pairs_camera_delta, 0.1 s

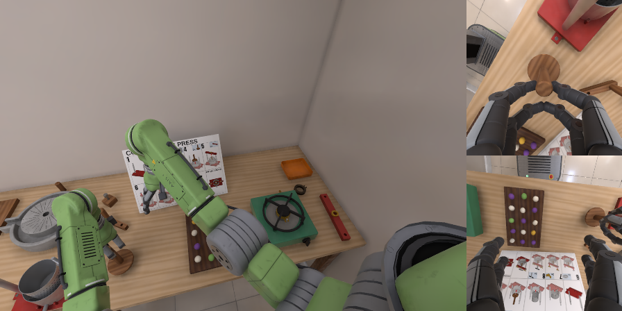R -204 141 651, 0 72 69, -94 23 -25, 126, tips 18 -72 147, 18 72 146, -18 73 147, -18 -72 147. L -409 312 697, 0 72 69, -75 -46 47, 17, tips 19 16 145, 18 -17 146, -18 -5 141, -18 5 141. Base. Camera 843, 0 -72 -69

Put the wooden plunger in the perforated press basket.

R: position x=+0 y=+0 z=+0 rotation rx=+0.0 ry=+0.0 rz=+0.0 thumb thumb_x=+0 thumb_y=+0 thumb_z=+1 index index_x=+0 index_y=+0 index_z=+0 middle middle_x=+0 middle_y=+0 middle_z=+0 ring ring_x=+0 ring_y=+0 ring_z=+0 | L: position x=-24 y=-42 z=-20 rotation rx=-0.2 ry=-3.7 rz=-3.3 grip=-15 thumb thumb_x=+0 thumb_y=-27 thumb_z=-14 index index_x=+0 index_y=+37 index_z=-21 middle middle_x=+0 middle_y=+23 middle_z=-15 ring ring_x=+0 ring_y=-25 ring_z=-16 | base forward=+0 left=+0 turn_left=+0.0
